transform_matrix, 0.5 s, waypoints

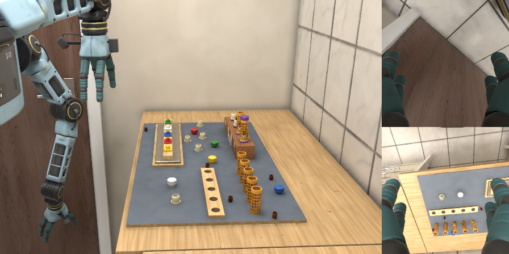R 402 -84 1208, 0 0 -100, 0 100 0, 112, tips 19 -66 131, 19 66 131, -19 66 131, -19 -66 131. L 73 338 519, -11 29 -95, -68 -72 -14, 112, tips 19 66 131, 19 -66 131, -19 -66 131, -19 66 131. Base. Camera 680 -1055 1463, -5 94 -34, 100 5 0
right matrix: -1.000 0.001 -0.001 0.402 0.001 1.000 0.001 -0.084 0.001 0.001 -1.000 1.208; gripper: 0.112; thumb: 0.019 -0.066 0.131; index: 0.019 0.066 0.131; middle: -0.019 0.066 0.131; ring: -0.019 -0.066 0.131
left matrix: 0.726 -0.678 -0.114 0.073 -0.628 -0.721 0.292 0.338 -0.280 -0.141 -0.950 0.519; gripper: 0.112; thumb: 0.019 0.066 0.131; index: 0.019 -0.066 0.131; middle: -0.019 -0.066 0.131; ring: -0.019 0.066 0.131
base: 0.000 0.000 0.000

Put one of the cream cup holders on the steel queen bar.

right matrix: -1.000 0.001 -0.001 0.402 0.001 1.000 0.000 -0.084 0.001 0.000 -1.000 1.208
left matrix: 0.726 -0.678 -0.114 0.073 -0.628 -0.721 0.291 0.338 -0.280 -0.140 -0.950 0.519
base: 0.034 0.014 0.229
